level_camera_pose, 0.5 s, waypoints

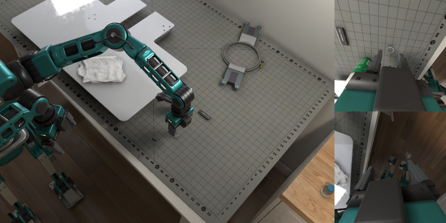R -263 1001 528, 22 97 3, -23 8 -97, 94. L 113 1142 654, 0 100 0, -72 0 -69, 45. Camera 1214, 6 84 54, 100 -7 0
R434750382522597503477508403094 L528786414500600500428500431045

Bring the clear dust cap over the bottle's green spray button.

L528793414500600500427500431036
